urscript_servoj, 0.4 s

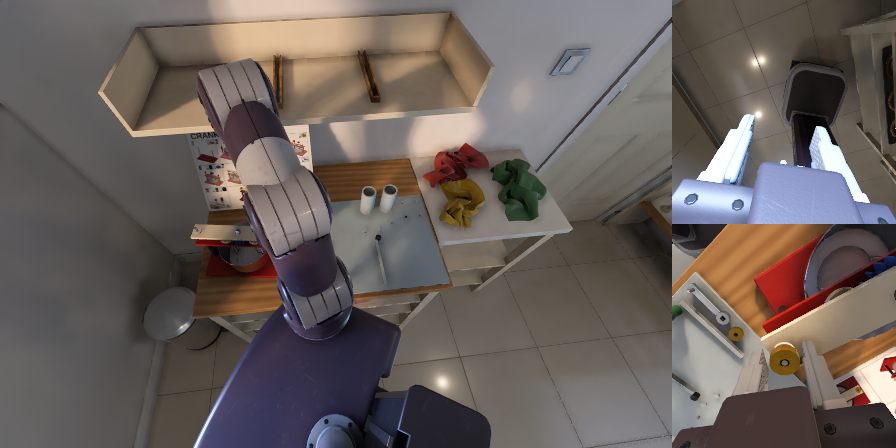R joints 39 20 35 112 -1 13 -130, 294 -379 194, 0 0 -100, 100 4 0, 38. L joints 17 -13 38 130 0 25 -17, 260 249 293, 0 0 -100, 0 -100 0, 60. Torso joints 839. Base. Head -67 58. Camera -31 -64 901, 21 -48 -85, -92 -40 0
servoj([0.6815, 0.3577, 0.6067, 1.9502, -0.0175, 0.2268, -2.2704]) # right
rq_move(152) # right
servoj([0.2967, -0.2301, 0.6672, 2.2642, 0.0015, 0.4416, -0.2982]) # left
rq_move(92) # left
set_torso([0.839])
set_base([0.000, 0.000, 0.0000])
set_head([-1.1608, 1.0130])

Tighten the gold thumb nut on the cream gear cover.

servoj([0.6796, 0.3597, 0.6017, 1.9545, -0.0203, 0.2255, -2.8590]) # right
set_head([-1.1589, 1.0123])
